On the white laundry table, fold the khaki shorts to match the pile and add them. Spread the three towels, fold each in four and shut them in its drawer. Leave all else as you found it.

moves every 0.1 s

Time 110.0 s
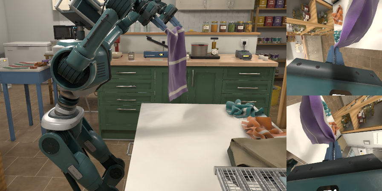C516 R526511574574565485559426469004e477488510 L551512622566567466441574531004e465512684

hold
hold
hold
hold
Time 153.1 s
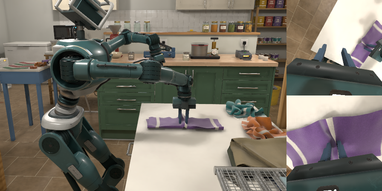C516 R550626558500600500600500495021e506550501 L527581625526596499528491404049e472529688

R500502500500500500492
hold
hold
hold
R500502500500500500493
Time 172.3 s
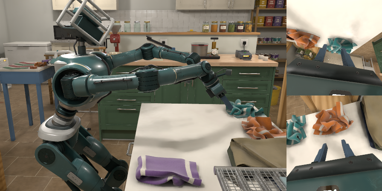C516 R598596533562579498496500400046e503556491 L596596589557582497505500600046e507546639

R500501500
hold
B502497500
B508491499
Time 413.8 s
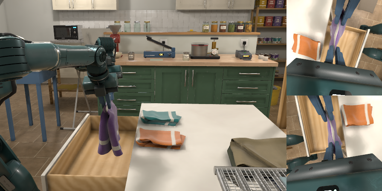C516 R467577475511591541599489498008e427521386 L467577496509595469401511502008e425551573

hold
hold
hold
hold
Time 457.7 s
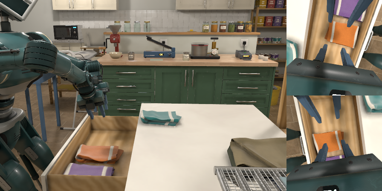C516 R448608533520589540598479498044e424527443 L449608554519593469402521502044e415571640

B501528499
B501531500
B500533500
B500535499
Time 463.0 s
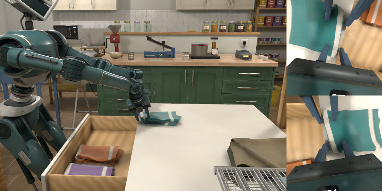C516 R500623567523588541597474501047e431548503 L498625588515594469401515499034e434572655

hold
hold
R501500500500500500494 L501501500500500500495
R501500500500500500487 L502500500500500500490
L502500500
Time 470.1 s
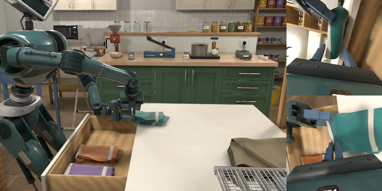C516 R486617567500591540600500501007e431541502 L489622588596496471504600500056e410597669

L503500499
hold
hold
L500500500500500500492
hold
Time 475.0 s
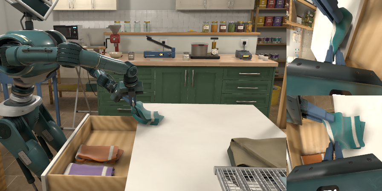C516 R487604568508591541600491501007e429533498 L490608588580552470446584500010e423581676

R503489499500501498500 L500487501500500516500e513481499
R503488500500501498500 L500487501500500516500e512482499
R502488500500500498500 L500486501500501516500e512482497
R502488499500500498500 L500485501500501516500e512482497
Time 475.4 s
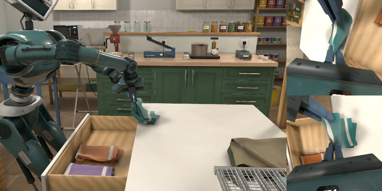C516 R488599568510591541599488501007e429530497 L489602588565569469427569500010e428573675

R502487499500501498500 L499484501500500515500e511482495
R501485499 L498483501500500515500
R500482500499501499500 L499480502500500516500
R499480500 L498479503500500516500
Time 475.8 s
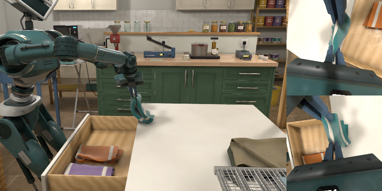C516 R489592568512590541599487499007e428527496 L489595588548582469413550500009e433565672

R499477500 L498476503500501515500
R498476500 L498475503500501515500
R497477500500501500500 L498476504501500516500
R495480500e496486499 L497480504501500515500
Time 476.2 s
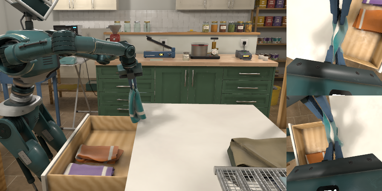C516 R488582569513590541599486499007e426522495 L488584589527591469404529502009e437558668

R495484500499501500500 L497482503500500511500
R495487500 L496485504500500506500
R493489500499500501500 L494488504500500504500
R492491500 L493490504501500504500
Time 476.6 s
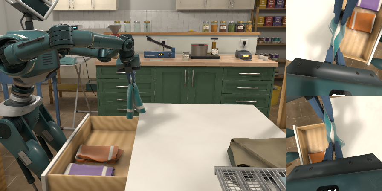C516 R485575569513590541599487498007e425517495 L485578590516593468402517502009e439554666

R492493500 L492492504501499504500
R491495500 L491495504500499504500
R490499501499500501500 L491498504
R489501501 L490500504
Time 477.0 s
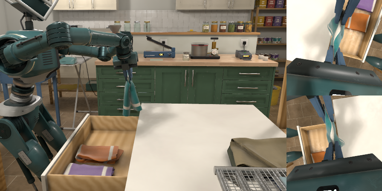C516 R481573570512590541599488498007e423515494 L481575590512594468401513502009e439553666

R488502500 L488501504
R487502500 L487502504
R486504500 L487503504
R486505500 L487504504
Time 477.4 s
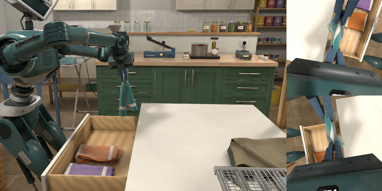C516 R476573571512590541599488498007e422514491 L476575591512594468401513502009e437555669

R491504499 L492503503
hold
hold
hold
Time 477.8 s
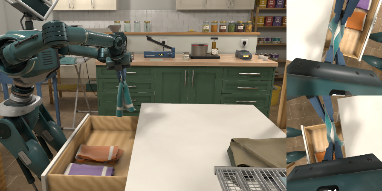C516 R473574571512590541599488498007e421514490 L473576592511594468401513502009e437556670

hold
hold
hold
hold
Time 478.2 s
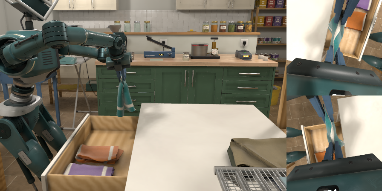C516 R473574571512590541599488498007e421514490 L473576592511594468401513502009e437556670

hold
hold
hold
hold
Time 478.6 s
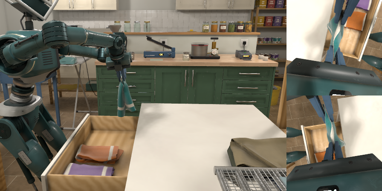C516 R473574571512590541599488498007e421514490 L473576592511594468401513502009e437556670

hold
hold
hold
hold
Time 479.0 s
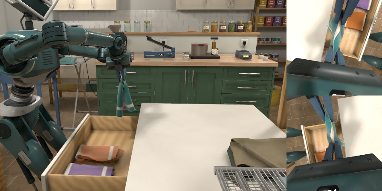C516 R473574571512590541599488498007e421514490 L473576592511594468401513502009e437556670

hold
hold
hold
hold
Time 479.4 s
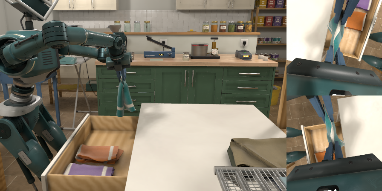C516 R473574571512590541599488498007e421514490 L473576592511594468401513502009e437556670

hold
hold
hold
hold
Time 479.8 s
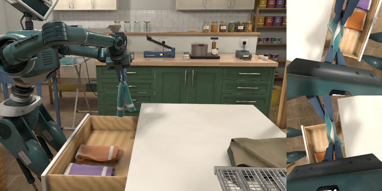C516 R473574571512590541599488498007e421514490 L473576592511594468401513502009e437556670

hold
hold
hold
hold
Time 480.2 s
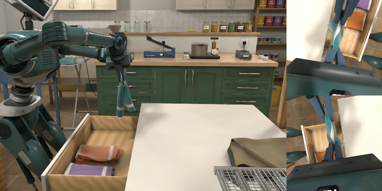C516 R473574571512590541599488498007e421514490 L473576592511594468401513502009e437556670

hold
hold
hold
hold
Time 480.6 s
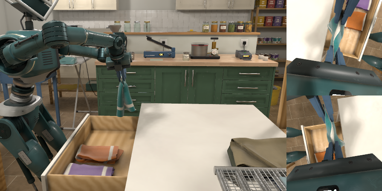C516 R473574571512590541599488498007e421514490 L473576592511594468401513502009e437556670

hold
hold
R499507498499500503500 L500505502500499503500
R499512498499500505500 L500510501500499506500
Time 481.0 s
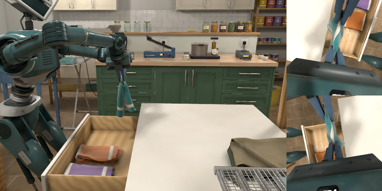C516 R473575571510591541599489498007e421515491 L473577592510594468401511502009e437556670

R500514498499500506500 L501512501501500507500
R500513498499500506500 L501511501501500506500
R499513498500500507500 L501511501500499506500
R500513498500500507500 L501512501500499507500
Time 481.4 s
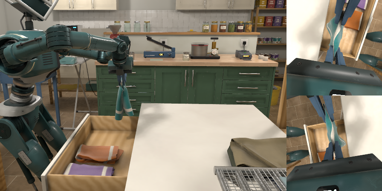C516 R473580571502591541600498498007e424519492 L473582591501595469400502502009e437558668

R500514498499500507500 L501512501501499507500
R500514498499500507500 L501512502501499506500
R499513498499500506500 L501512502500500506500
R500513498499500506500 L501512501500500506500
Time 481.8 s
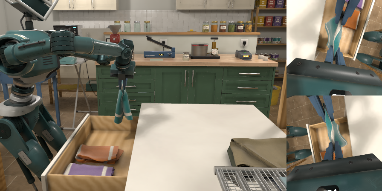C516 R473585571494591541600508498007e426523494 L473586591491595469400492503009e437560666

R500514498499500506500 L501512501501499506500
R500513498499500506500e505507507 L502512501501499506500
R500513498499500506500e505505508 L502512501500499506500
R500513498499500506500 L501512502500499506500
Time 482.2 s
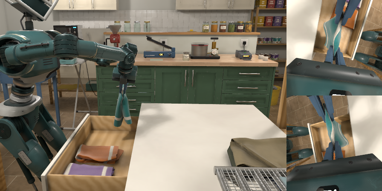C516 R473589570487590542599515498007e428526497 L473591591484594469401484502009e437561664

R499514498499500507500 L501512502501499506500
R499513498500500506500 L502511501501500505500
R500508498 L502508501
R500504499499499502500
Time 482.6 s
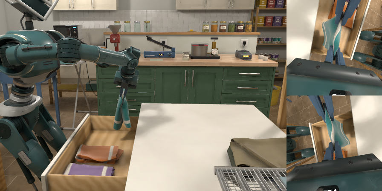C516 R474594570480588542597523498007e429529499 L474595590477592469403476503009e437563661

hold
hold
hold
L500501502
L500501502500499501500
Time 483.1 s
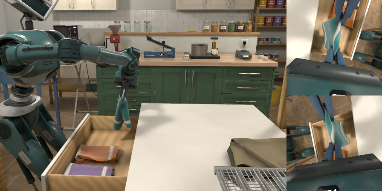C516 R474595570479588542597524499007e430529500 L473595591477592469403477503009e437563662

L501501502
hold
hold
hold
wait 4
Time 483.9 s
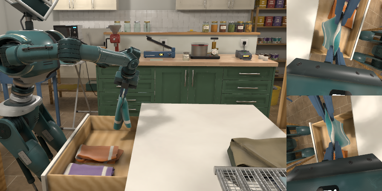C516 R474594570479588542597524499007e430529500 L474595591476592469403476503009e437563662

R501506497 L503506500
R503512496499500500500 L505511499
R504514496 L505513499
R504513496 L505513500501499500500
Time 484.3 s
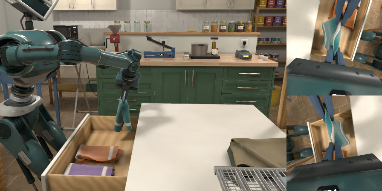C516 R475597570479589541597524498007e430531500 L475598590476592469403476503009e437564660

R504513496 L506513500
R504513496 L506512499
R504512496 L505511499
R504511497 L505511500
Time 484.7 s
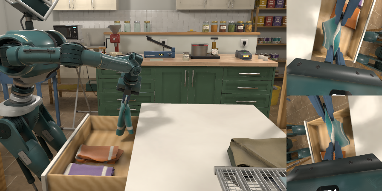C516 R477602568479589541597524498007e431535502 L477603589476592469403476502009e437565658

R503511497 L506511501
R503512497 L506511500
R504512497 L505511500
R504511497 L505511500
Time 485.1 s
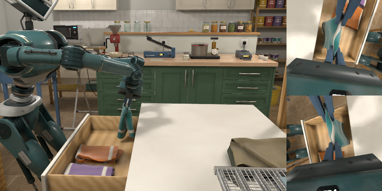C516 R479607568479589541597524498007e432537503 L479608588476592469403476502009e437566656

R504511497 L506511501
R505511497 L506510501
R504510497 L505510500
R503509497 L505509500
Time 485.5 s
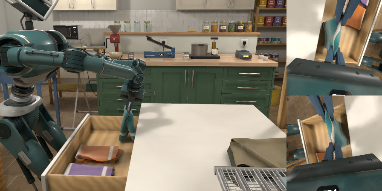C516 R481611567479589541597524498007e432540505 L481612587476592469403476502009e437567653

R502508498 L504508501
R501506499 L503506502
R499505499 L500505503
R496504499 L498504503e500499505
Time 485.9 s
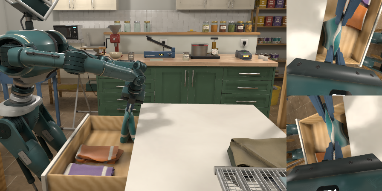C516 R482613567479589541597524498007e433542506 L482614587476592469403476502009e437567652

R493503500 L495503503
R491503501 L492502504
R489503501 L490502505
R488502501 L489502505
